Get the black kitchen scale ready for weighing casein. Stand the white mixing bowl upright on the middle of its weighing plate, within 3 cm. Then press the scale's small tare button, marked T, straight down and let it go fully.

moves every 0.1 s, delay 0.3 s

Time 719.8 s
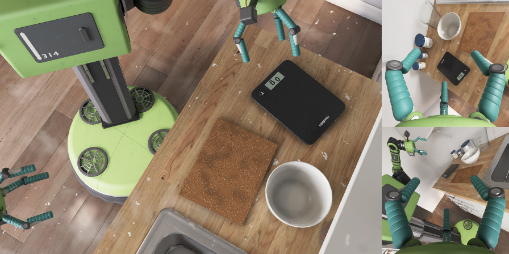C570 R429686289594507532531513406102e347721321 L541664351532573440406521475102e524647451

hold
L500500499
L500500497
L500500492500501499500
L499500486500502499500
L498500479500504498500
L497502473500505498500
L496503467500506498500
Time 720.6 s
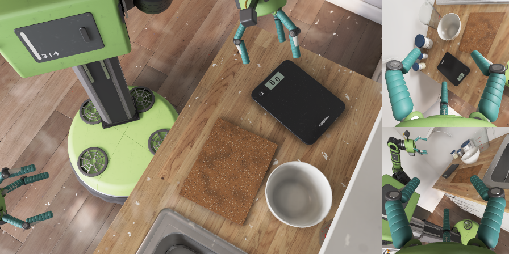C570 R429686289594507532531513406102e346721321 L541664350532573439405521475102e524647450

L493505461499506499500
L490508456498507501500e531500461
L487511452497507503500e533506456
L484514450495508505500
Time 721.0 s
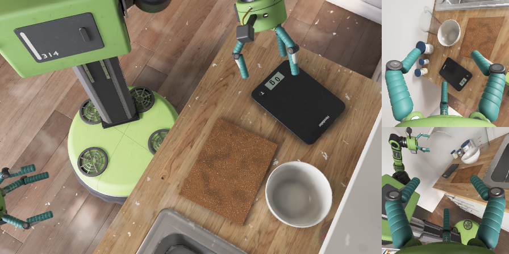C570 R429686289594507532531513406102e347721321 L540664340530572438405523481102e531644444

L482517449494507507500
L480520450493506510500
L480523451492504513500e525535454
L481526454491502516500e520543460
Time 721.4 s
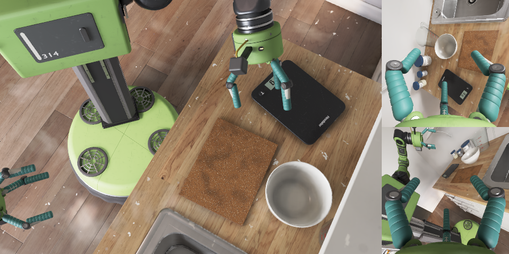C570 R429686289594507532531513406102e346721321 L536668324522571433403519488102e542645429

L483528458491500518500
Re501501500 L487530464491497520500e509555471
L492532469492494521500e504556480
L500534475492491522500e497555488
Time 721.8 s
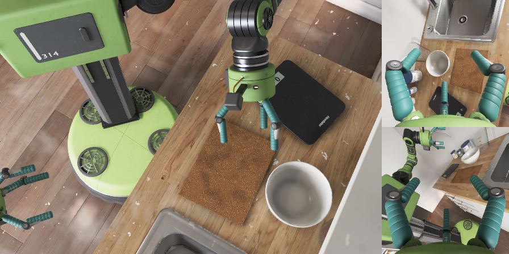C570 R429686289594507532531513406102e346721321 L530676308508567426400503491102e551656413

L505536482493489522500e492559494
L511538488494486521500e488557502
L516539494496484520500e484554507
L520540500497484519500
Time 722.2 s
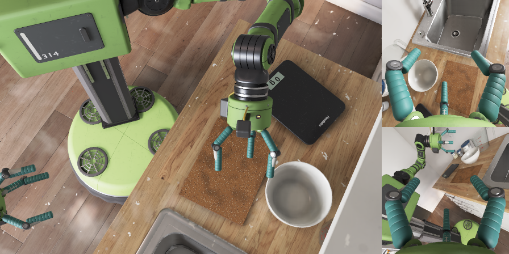C570 R429686289594507532531513406102e347721321 L527687297498560420404477486102e553675404

L521539505498484517500
L522537508499484514500
L521533510500485511500
L518529511500487509500
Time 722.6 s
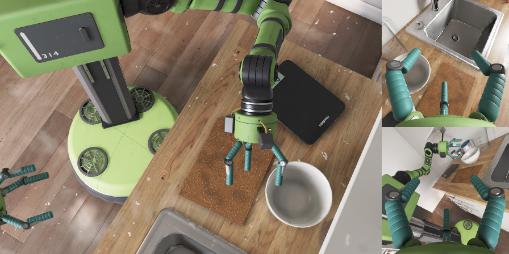C570 R429686289594507532531513406102e347721321 L533701295498555417416454471102e548694405

L515523510501490507500
L511517508501492505500
L507510505
hold
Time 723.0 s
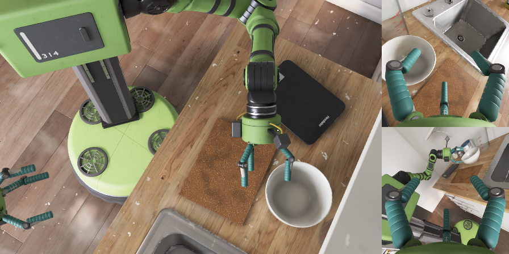C570 R429686289594507532531513406102e347721321 L540712299505555416429443459102e541706411

hold
hold
L500503498500500500460
L500508496500500500460
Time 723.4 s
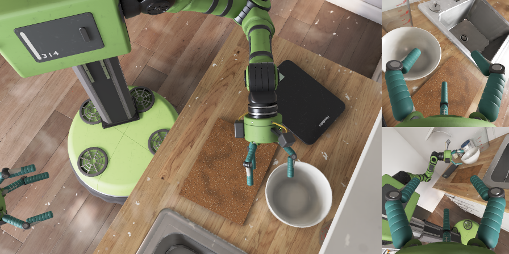C570 R429686289594507532531513406102e347721321 L542715300508555417434441454102e538709413

L501517492500500501460e498505497
L502525489500500501460e497507495
L504530487500500500482e496509494
L506531486e494510492
L506528488500500500500e495509493
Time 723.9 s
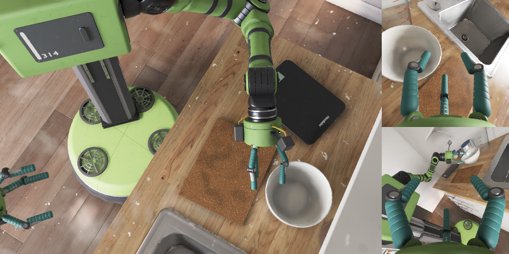C570 R429686289594507532531513406102e347721321 L542719299507555417434440454061e538710412

L506522490
L504516493
L503510496
L501505498
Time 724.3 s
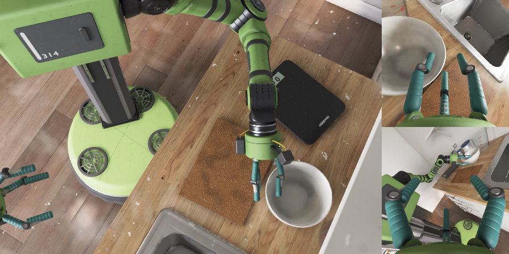C570 R429686289594507532531513406102e347721321 L544729294507555417434440454053e536713410

L501502499
hold
L500500500500500500460
L500500500500500500460
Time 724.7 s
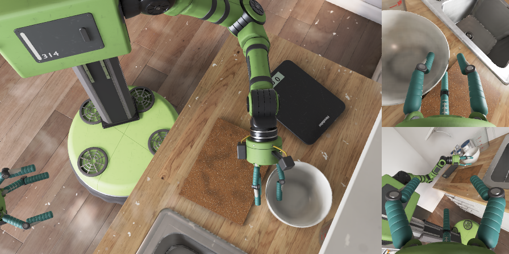C570 R429686289594507532531513406102e347721321 L545732293507555417434440454053e536715409

L500500500500500500460
L500500500500500500468
hold
hold
